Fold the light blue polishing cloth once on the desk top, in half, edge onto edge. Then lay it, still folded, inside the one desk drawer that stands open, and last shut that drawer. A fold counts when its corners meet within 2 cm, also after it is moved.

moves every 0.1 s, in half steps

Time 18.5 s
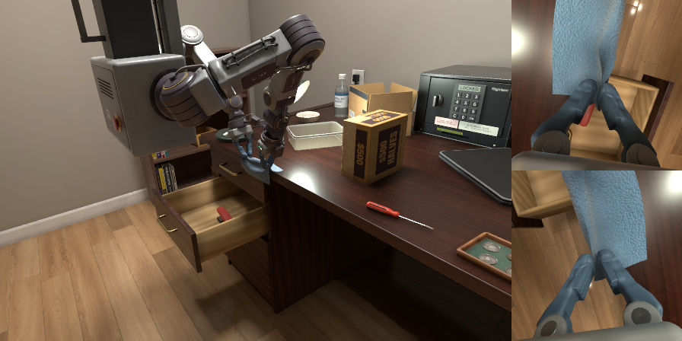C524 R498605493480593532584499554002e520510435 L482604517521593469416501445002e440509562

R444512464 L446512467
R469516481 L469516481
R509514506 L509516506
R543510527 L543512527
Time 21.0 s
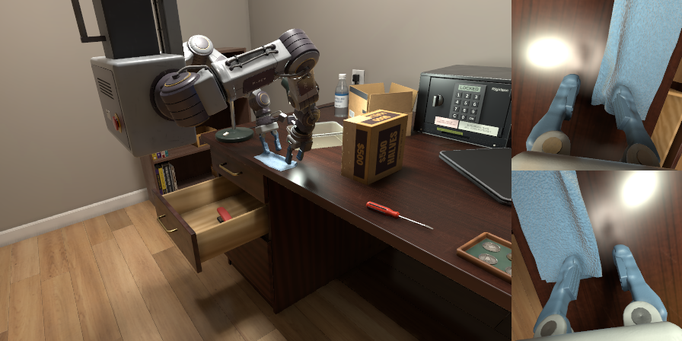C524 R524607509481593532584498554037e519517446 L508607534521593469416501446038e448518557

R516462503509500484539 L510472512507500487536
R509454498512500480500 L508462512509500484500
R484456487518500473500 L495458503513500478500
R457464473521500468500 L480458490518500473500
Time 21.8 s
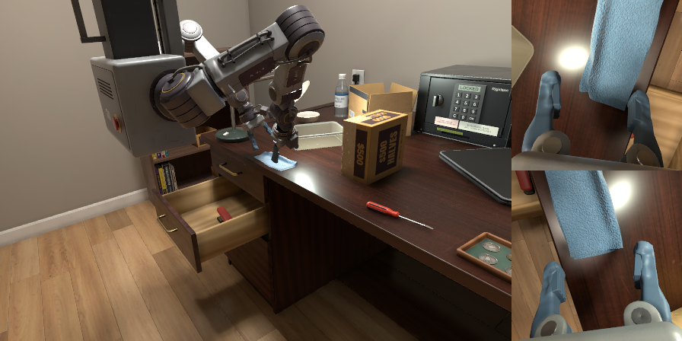C524 R515597497503587549581469550072e519506430 L500598527548587488422536449070e441506559

R498520381494506540500 L479528424530494471500
R504524378492506547500e502532382 L492540421532492474500e586528399
R506522389493504544500e496532397 L499540424531492476500e586540387
R504518409494504538500e494528421 L503536435527494479500e571546390
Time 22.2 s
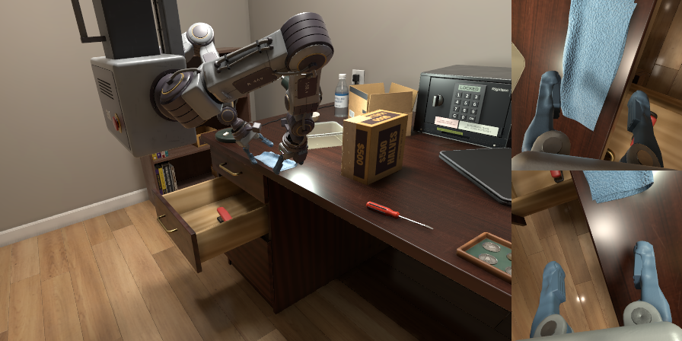C524 R516601478483587546588492548072e520510411 L498604514560580506431556454070e453509545

R504512442495502524500 L502522458
hold
L501502496503500496500
R500502500500500502500
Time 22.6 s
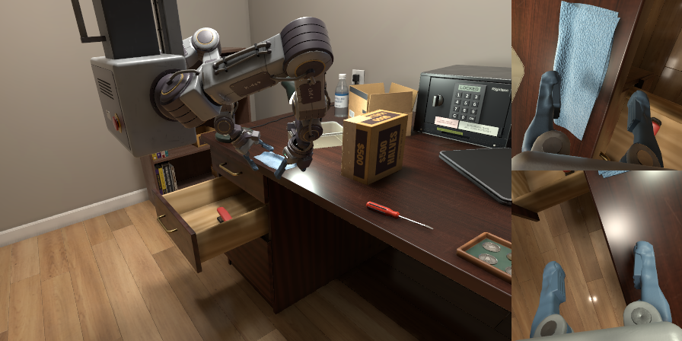C524 R516602472477587544588499547072e519511405 L499606511564576510434561457070e458513535

hold
hold
Le499512514
L500500500e497542546
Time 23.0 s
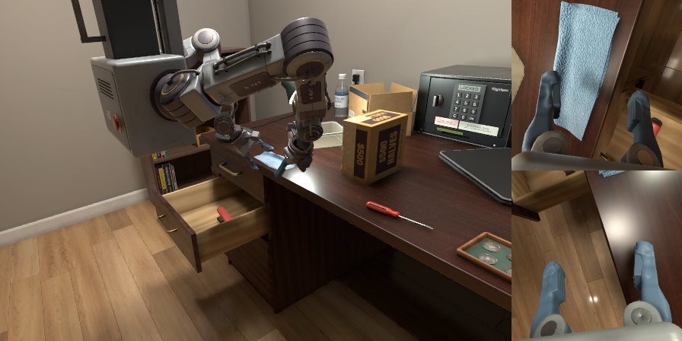C524 R516602472477586544588500547072e519512405 L499606511564576510434562457070e458513536

Le491572574
Le485594583
Le478604579
Le469620573
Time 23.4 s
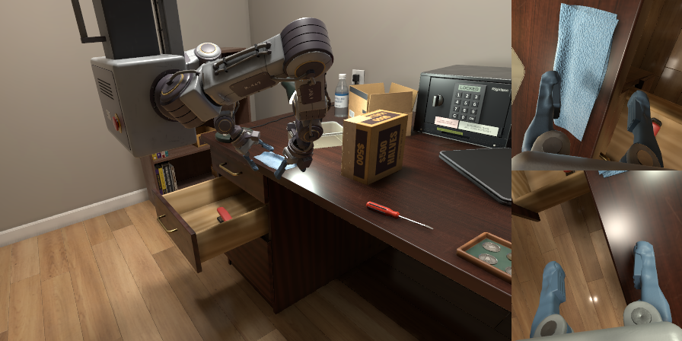C524 R516602472477586544588500547072e519512405 L499606510564576510434562457070e457524547

Le462634566
Le461620539
Le461616523
L502506502502498498500e465608511
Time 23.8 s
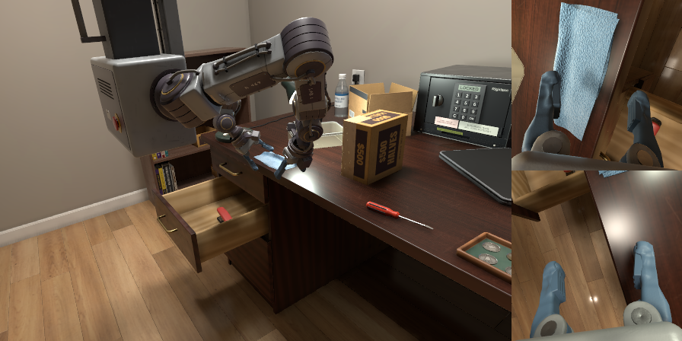C524 R516602472477586544588500547072e519512405 L499606510564576510434561457070e450545556

L503526505506498493500e470580508
L505542507506500489500
L503548507506500489500
L503542505
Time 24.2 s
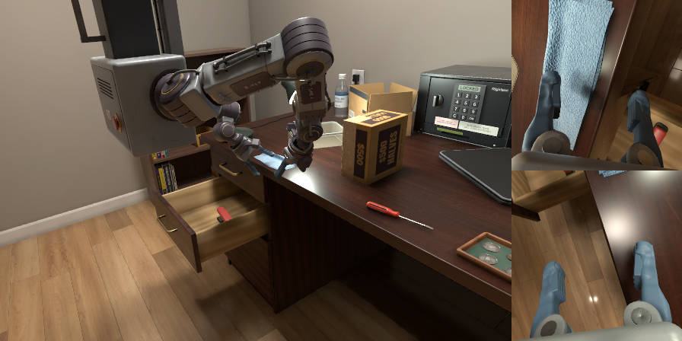C524 R516602472477587544588500547072e519512405 L499612511567573513437566459070e445556557

L502536502503500496500
L498528498
L486518491500500498500e494512499
L473508484e491526496
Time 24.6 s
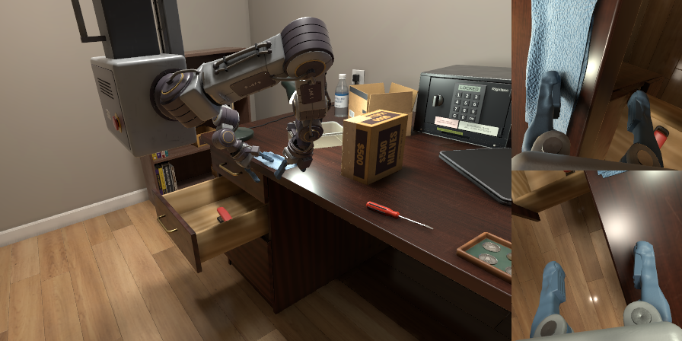C524 R516602472477587544588500547072e519512405 L499617511568572514438567459070e445556558

L464504478
L462500476500500498500
L468488477503500495500e475562481
L481478484509500487500e471562482
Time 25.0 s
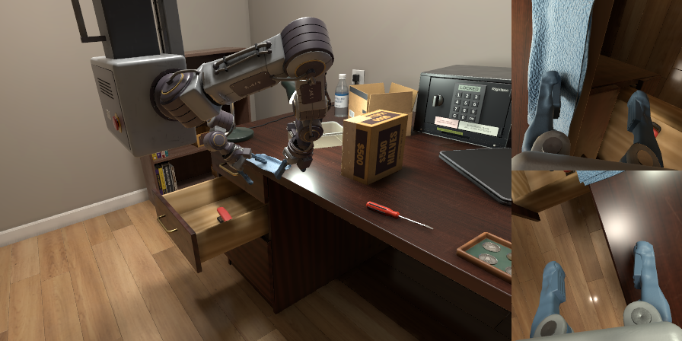C524 R516602472476587544588500547072e519512405 L493616507570570514439569460070e443563556

L496474497515500477500e496520489
L511478506521500468500e531470490
L520486512524500462500
L525492515524500460500
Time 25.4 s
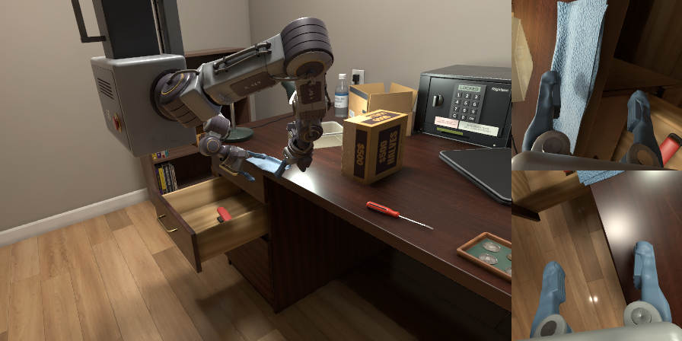C524 R516602472477587544588500547072e519512405 L494613508581554522453583469070e445563553

L525496517527500458500
L523492517524500460500
L514484509518500471500
L505474503512500482500
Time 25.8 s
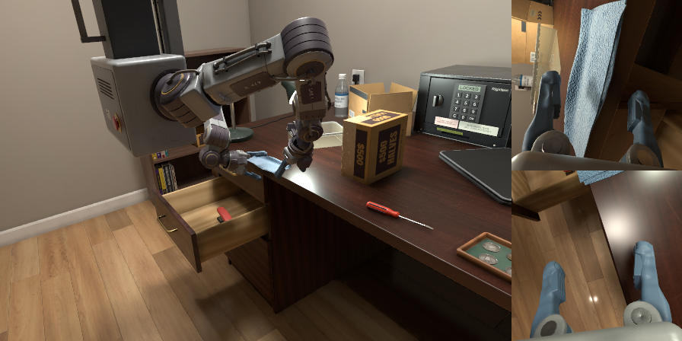C524 R516602472477587544588500547072e519512405 L498611510590533527471594481070e453556546

L500468500508498489500
L498464500506498491500
L496464499506500491500
L498466500506500491500
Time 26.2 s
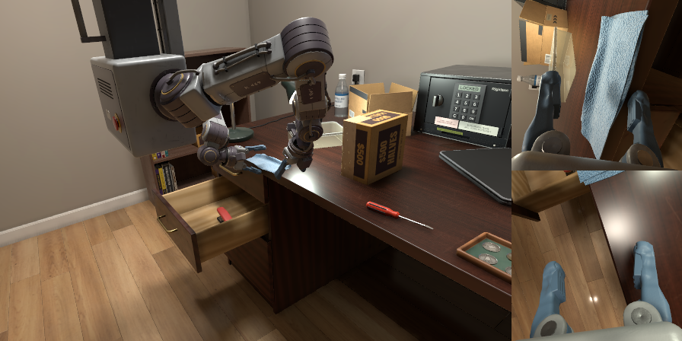C524 R516602472477587544588500547072e519512405 L498605510592528529476596484070e451558548

L498476500
hold
hold
hold
L500502500500500500460
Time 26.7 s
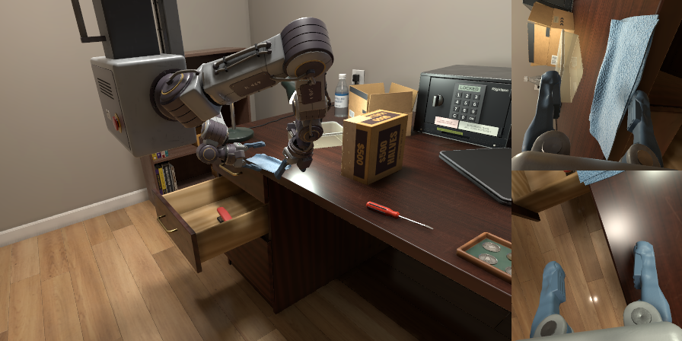C524 R516602472477587544588500547072e519512405 L497602510592525530478597486070e450558549

L498504500500500500460
L498508498500500500460
L496512497500500500460
L496516497500500500460
